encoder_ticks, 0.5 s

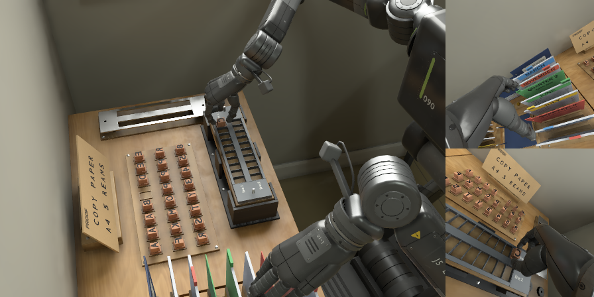R joints 69 77 -81 123 -136 63 -113, 435 -340 93, -1 0 -100, 99 -17 -1, 14, tips 16 27 124, 15 67 125, 7 44 69, -10 40 60, -22 40 55. L joints 78 37 -40 97 52 -105 37, 551 229 325, -1 0 -100, -100 0 1, 96, tips 15 12 123, 21 -106 124, 4 -106 125, -13 -107 122, -28 -104 102. Torso joints 282. Base. Camera 777 508 1015, -25 -61 -75, -93 37 1
2839,2926,1122,3446,501,2765,763,14,16,27,124,15,67,125,7,44,69,-10,40,60,-22,40,55,2939,2471,1592,3153,2641,858,2471,96,15,12,123,21,-106,124,4,-106,125,-13,-107,122,-28,-104,102,282,0,0,2048

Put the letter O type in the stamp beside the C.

2900,2815,1155,3379,556,2854,739,14,15,26,124,15,67,125,7,44,72,-10,40,64,-21,39,59,2939,2471,1592,3152,2641,859,2470,96,15,12,123,21,-106,124,4,-106,125,-13,-107,122,-28,-104,102,282,0,0,2048
